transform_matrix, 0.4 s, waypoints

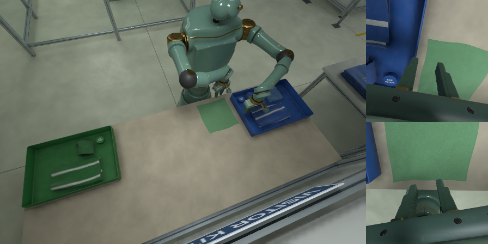R 323 -12 153, 4 1 -100, 23 -97 0, 33. L 511 110 164, -1 0 -100, -1 -100 0, 32. Base. Camera 888 -523 1094, -42 19 -89, 34 94 4
right matrix: 0.971 0.233 0.044 0.323 0.233 -0.972 0.010 -0.012 0.045 0.001 -0.999 0.153; gripper: 0.033
left matrix: 1.000 -0.006 -0.013 0.511 -0.006 -1.000 0.001 0.110 -0.013 -0.001 -1.000 0.164; gripper: 0.032
base: 0.000 0.000 0.000

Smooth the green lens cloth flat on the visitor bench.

right matrix: 1.000 -0.002 -0.002 0.301 -0.002 -1.000 -0.002 -0.018 -0.002 0.002 -1.000 0.094
left matrix: 1.000 -0.006 -0.009 0.511 -0.006 -1.000 -0.001 -0.017 -0.009 0.001 -1.000 0.095
